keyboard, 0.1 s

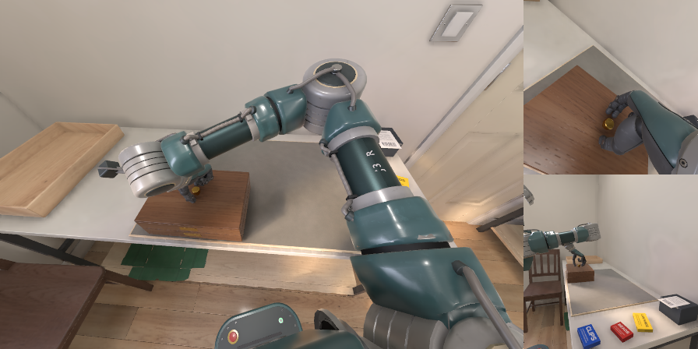R -187 402 291, -1 100 -1, 6 2 100, 42, tips 15 18 125, 24 75 126, 7 76 125, -10 40 66, -21 40 59. Base. Head -14 49. Camera 513, 0 76 66, 100 0 0

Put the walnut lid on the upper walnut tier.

> d1 r10 z22 thumb 0 -5 0 index 0 6 0 middle 0 5 0
